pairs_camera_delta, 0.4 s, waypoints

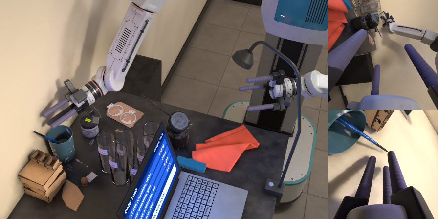R -366 36 1386, -76 58 -30, 64 56 -53, 34. L 291 -59 1525, -98 13 -13, 0 -69 -72, 100. Camera 1964, 1 -70 -72

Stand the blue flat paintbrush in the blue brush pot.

R: position x=+17 y=-16 z=+5
